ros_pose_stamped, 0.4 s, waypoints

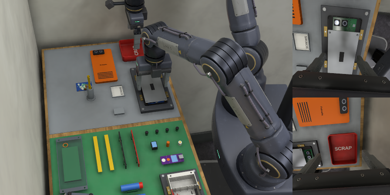R 458 -357 91, 0 0 -100, 16 -99 0, 110. L 398 -154 41, 0 0 -100, -99 -16 0, 84. Base. Camera 512 827 1069, -7 -67 -74, -100 5 4
right_pose: {position: {x: 0.4584, y: -0.3574, z: 0.0912}, orientation: {x: -0.997, y: -0.081, z: 0.000, w: 0.001}}
right_gripper: {position: 0.1100}
left_pose: {position: {x: 0.3978, y: -0.1536, z: 0.0407}, orientation: {x: 0.760, y: -0.650, z: -0.001, w: 0.002}}
left_gripper: {position: 0.0835}
base: {forward: 0.0000, left: 0.0000, turn_left: 0.000}

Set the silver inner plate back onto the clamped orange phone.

right_pose: {position: {x: 0.4584, y: -0.3574, z: 0.0912}, orientation: {x: -0.997, y: -0.081, z: 0.000, w: 0.000}}
left_pose: {position: {x: 0.3972, y: -0.1536, z: 0.0433}, orientation: {x: 0.760, y: -0.650, z: -0.002, w: 0.002}}
left_gripper: {position: 0.0535}
